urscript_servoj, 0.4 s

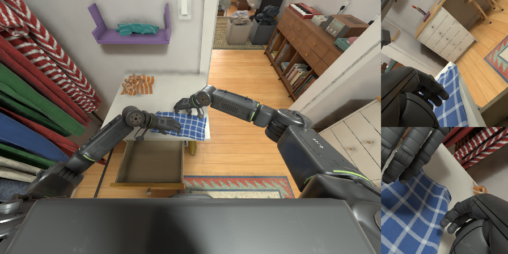R joints 62 22 -80 80 74 -43 -27, 552 40 877, 17 6 -98, 22 97 9, 49, tips 13 9 105, 18 71 105, 3 70 105, -10 71 102, -23 73 92. L joints 23 41 -39 112 73 -62 -48, 435 94 877, 15 -14 -98, -7 99 -15, 49, tips 12 -9 105, 18 -70 105, 4 -71 105, -10 -71 102, -23 -73 92. Torso joints 753. Base. Head 0 57. Camera 124 1 1414, 54 0 -84, 0 -100 0
servoj([1.0801, 0.3793, -1.3918, 1.4024, 1.2978, -0.7453, -0.4768]) # right
rq_move(99) # right
set_thumb([0.013, 0.009, 0.105]) # right
set_index([0.018, 0.071, 0.105]) # right
set_middle([0.003, 0.070, 0.105]) # right
set_ring([-0.010, 0.071, 0.102]) # right
set_little([-0.023, 0.073, 0.092]) # right
servoj([0.4055, 0.7230, -0.6795, 1.9472, 1.2796, -1.0793, -0.8444]) # left
rq_move(99) # left
set_thumb([0.012, -0.009, 0.105]) # left
set_index([0.018, -0.070, 0.105]) # left
set_middle([0.004, -0.071, 0.105]) # left
set_ring([-0.010, -0.071, 0.102]) # left
set_little([-0.023, -0.073, 0.092]) # left
set_torso([0.753])
set_base([0.000, 0.000, 0.0000])
set_head([0.0011, 0.9998])

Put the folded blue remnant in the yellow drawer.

servoj([1.1180, 0.2599, -1.4200, 1.2493, 1.3291, -0.8085, -0.5789]) # right
rq_move(98) # right
set_thumb([0.013, 0.008, 0.105]) # right
set_middle([0.003, 0.071, 0.105]) # right
servoj([0.6271, 0.6109, -0.8469, 1.7598, 1.3008, -1.2201, -1.0026]) # left
rq_move(98) # left
set_thumb([0.012, -0.008, 0.105]) # left
set_index([0.018, -0.071, 0.105]) # left
